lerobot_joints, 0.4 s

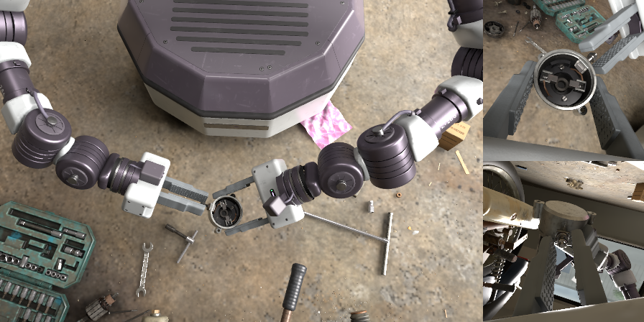R joints 21 41 -43 97 -38 17 3, 463 -43 208, 23 94 -26, -88 9 -46, 19. L joints 36 40 -64 103 -29 -5 -125, 474 -13 193, 27 -84 -47, -91 -38 15, 59. Torso joints 94. Camera 609 26 943, -30 -1 -95, -5 100 0
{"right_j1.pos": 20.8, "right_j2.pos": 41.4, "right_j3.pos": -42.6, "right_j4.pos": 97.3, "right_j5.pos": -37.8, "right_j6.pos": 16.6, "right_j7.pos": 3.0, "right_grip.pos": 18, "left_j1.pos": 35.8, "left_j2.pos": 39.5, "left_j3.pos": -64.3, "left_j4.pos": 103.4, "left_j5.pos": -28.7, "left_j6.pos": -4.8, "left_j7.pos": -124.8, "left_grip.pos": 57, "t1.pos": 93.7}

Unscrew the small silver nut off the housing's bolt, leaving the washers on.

{"right_j1.pos": 17.7, "right_j2.pos": 37.9, "right_j3.pos": -34.3, "right_j4.pos": 96.5, "right_j5.pos": -45.5, "right_j6.pos": 14.6, "right_j7.pos": 49.8, "right_grip.pos": 18, "left_j1.pos": 35.8, "left_j2.pos": 39.6, "left_j3.pos": -64.3, "left_j4.pos": 103.4, "left_j5.pos": -28.6, "left_j6.pos": -4.8, "left_j7.pos": -124.8, "left_grip.pos": 48, "t1.pos": 93.8}
